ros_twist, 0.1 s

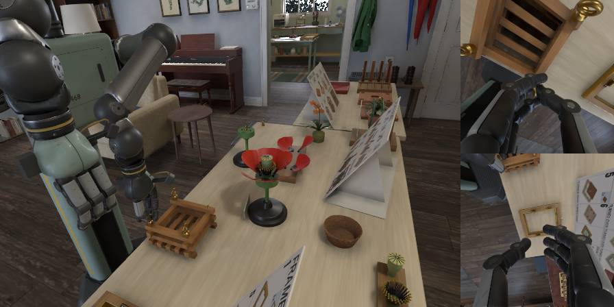R 526 -372 321, 0 0 -100, 99 -12 0, 20, tips 0 -20 145, 23 18 147, 0 18 146, -23 18 147. L 435 -175 112, -1 0 -100, 43 -90 0, 0, tips 0 4 144, 23 7 143, 0 -8 149, -23 6 144. Base. Camera 919 -588 607, -39 79 -48, 91 41 -7

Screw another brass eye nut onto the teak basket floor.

right_twist: {linear: {x: 0.000, y: 0.000, z: 0.000}, angular: {x: 0.00, y: 0.00, z: 0.00}}
right_gripper: {position: 0.020}
right_thumb: {thumb_x: 0.000, thumb_y: 0.000, thumb_z: 0.000}
right_index: {index_x: 0.000, index_y: 0.000, index_z: 0.000}
right_middle: {middle_x: 0.000, middle_y: 0.000, middle_z: 0.000}
right_ring: {ring_x: 0.000, ring_y: 0.000, ring_z: 0.000}
left_twist: {linear: {x: -0.006, y: -0.003, z: 0.000}, angular: {x: -0.02, y: -0.01, z: -2.09}}
left_gripper: {position: 0.000}
left_thumb: {thumb_x: 0.000, thumb_y: 0.000, thumb_z: 0.000}
left_index: {index_x: 0.000, index_y: 0.000, index_z: 0.000}
left_middle: {middle_x: 0.000, middle_y: 0.000, middle_z: 0.000}
left_ring: {ring_x: 0.000, ring_y: 0.000, ring_z: 0.000}
cmd_vel: {linear: {x: 0.000, y: 0.000}, angular: {z: 0.00}}
